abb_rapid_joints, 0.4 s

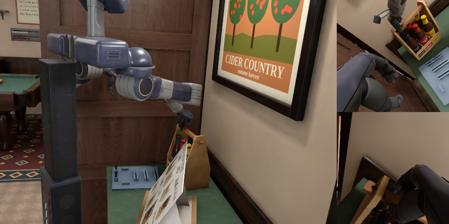R joints -13 76 -97 52 42 -68 99, 596 125 274, 7 13 -99, 96 -28 4, 6, tips 15 34 124, 15 64 125, 6 45 62, -10 43 56, -22 42 51. L joints 106 57 -55 121 92 -100 -23, 303 363 443, 0 -1 -100, -87 50 0, 31, tips 15 -24 125, 24 -70 125, 7 -70 125, -10 -40 66, -22 -39 59. Torso joints 791. Base. Camera -406 -1053 788, 58 77 -27, 81 -59 6
T_ROB_R: MoveAbsJ [-13.0,76.4,-97.2,52.4,42.1,-68.3,99.1], vmax, fine, tool0;
T_ROB_R: g_MoveTo 6.0;
T_ROB_R: Set_thumb [15.2,33.6,123.8];
T_ROB_R: Set_index [15.0,64.3,125.0];
T_ROB_R: Set_middle [6.1,45.0,62.4];
T_ROB_R: Set_ring [-9.9,42.5,55.8];
T_ROB_R: Set_little [-22.0,42.1,50.6];
T_ROB_L: MoveAbsJ [106.1,57.0,-55.3,121.1,92.0,-100.5,-23.1], vmax, fine, tool0;
T_ROB_L: g_MoveTo 31.3;
T_ROB_L: Set_thumb [14.8,-23.7,124.6];
T_ROB_L: Set_index [23.6,-70.0,125.3];
T_ROB_L: Set_middle [6.8,-69.9,124.8];
T_ROB_L: Set_ring [-9.9,-40.4,66.0];
T_ROB_L: Set_little [-21.5,-38.7,59.4];
Set_torso [791.3];
Set_base [0.0,0.0,0.0];

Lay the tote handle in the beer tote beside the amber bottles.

T_ROB_R: g_MoveTo 12.6;
T_ROB_R: Set_thumb [15.1,30.2,124.1];
T_ROB_R: Set_index [14.9,69.6,125.3];
T_ROB_R: Set_middle [6.0,45.1,62.4];
T_ROB_R: Set_ring [-10.0,42.7,55.7];
T_ROB_R: Set_little [-21.3,41.3,51.3];
T_ROB_L: g_MoveTo 31.0;
T_ROB_L: Set_thumb [14.7,-23.9,124.6];
T_ROB_L: Set_middle [6.6,-69.0,125.0];
T_ROB_L: Set_ring [-9.9,-40.5,66.1];
T_ROB_L: Set_little [-21.3,-38.7,59.4];
Set_base [-0.1,0.0,0.0];
